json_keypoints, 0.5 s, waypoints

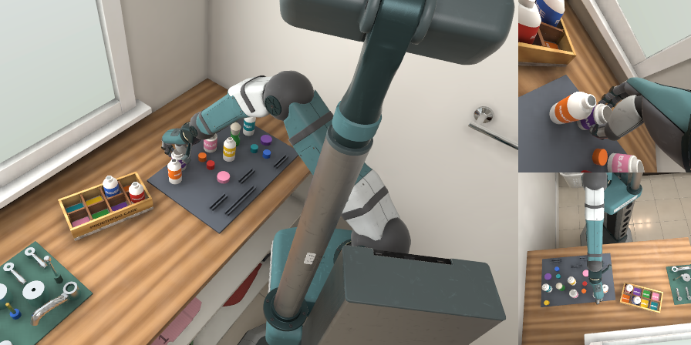R 473 506 63, 17 -8 -98, 43 90 0, 38, tips 15 19 124, 24 72 126, 6 73 125. Base. Camera -402 282 1013, 67 -3 -75, 8 -99 11
{"arm": {"points": [452.7, 516.3, 180.7, 460.4, 480.3, 62.8, 485.5, 532.7, 62.8], "thumb": [15.0, 19.5, 124.4], "index": [24.4, 72.4, 125.7], "middle": [6.2, 72.7, 125.1]}, "base": [0.0, 0.0, 0.000]}

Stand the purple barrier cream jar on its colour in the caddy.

{"arm": {"points": [444.6, 522.0, 268.8, 456.0, 493.0, 151.0, 474.0, 532.1, 151.0], "thumb": [16.1, 30.3, 122.8], "index": [23.1, 65.4, 124.7], "middle": [6.2, 67.8, 124.1]}, "base": [0.1, 0.0, 0.000]}
